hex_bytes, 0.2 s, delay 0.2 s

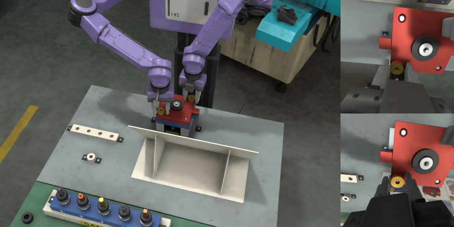R -36 1020 875, 0 100 0, 100 0 4, 38. L 86 1021 942, 0 100 0, -94 0 34, 38. Base. Camera 1975, 0 77 64, 100 0 0

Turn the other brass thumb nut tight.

8038058028147FB45597780080180080B80846C97B800800800
